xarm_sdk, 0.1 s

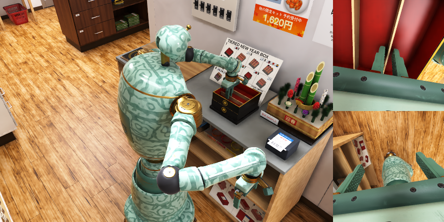R 165 -548 158, 1 0 -100, -94 -34 -1, 110. L 511 72 100, -1 0 -100, -96 -27 1, 16. Base. Camera -333 -994 1112, 29 71 -65, 91 -41 -4
right.set_servo_cartesian([164.9, -547.7, 158.4, -179.4, -0.1, -70.2])
right.set_gripper_position(850)
left.set_servo_cartesian([511.3, 71.6, 99.6, 179.4, 0.2, -74.2])
left.set_gripper_position(124)
base.move(0.0, 0.0, 0.0)

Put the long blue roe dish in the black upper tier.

right.set_servo_cartesian([164.9, -548.0, 158.3, -179.4, -0.2, -70.2])
left.set_servo_cartesian([511.6, 72.8, 135.4, 179.5, 0.1, -74.2])
